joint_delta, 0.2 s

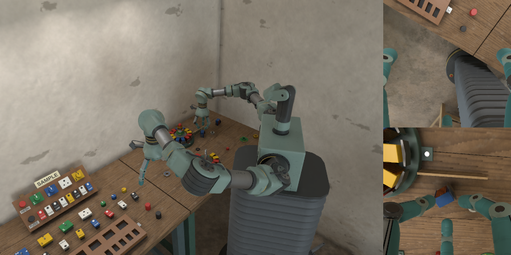R joints 87 70 -97 78 -118 96 -56, 470 -546 81, 0 0 -100, -83 -56 0, 37, tips 0 -27 147, 23 13 146, -23 13 147. L joints 127 42 -105 88 -107 126 -59, 490 261 381, 0 0 -100, 50 -86 0, 142, tips 0 82 147, 71 -41 147, -71 -41 147. Torso joints 375. Base. Camera 144 1078 1159, 20 -81 -55, -97 -23 -2

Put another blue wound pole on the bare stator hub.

R497500501502500496505500t500500500i500500500m500500500 B500500500
